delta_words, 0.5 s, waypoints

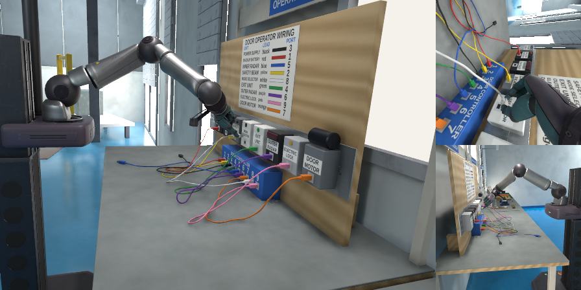R 74 202 1167, 69 69 23, -31 0 95, 4, tips 16 33 124, 16 59 125, 6 45 63, -10 43 56, -22 42 50. Base. Camera 392, 1 21 98, 100 -6 0

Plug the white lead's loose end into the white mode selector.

R right 6 down 26 away 5 tipleft 1 close 4t502516495i502485494m500500500r500500500l500500500 B500500500
